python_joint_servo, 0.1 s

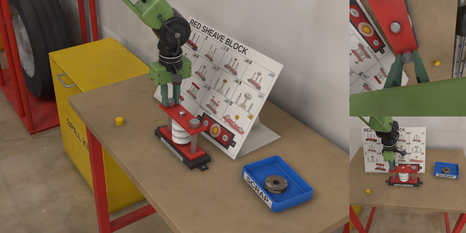R joints 0 44 96 0 40 82, 903 -6 120, 0 0 -100, -99 -13 0, 25. Torso joints 687. Base. Camera 521 -1070 857, 29 77 -57, 94 -34 1
arm.servo_j([0.006, 0.763, 1.677, -0.003, 0.700, 1.433])
arm.gripper.move(0.025)
torso.move(0.687)
base.move(0.000, 0.000, 0.000)

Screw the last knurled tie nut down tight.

arm.servo_j([0.006, 0.763, 1.677, -0.003, 0.701, 1.416])
arm.gripper.move(0.037)
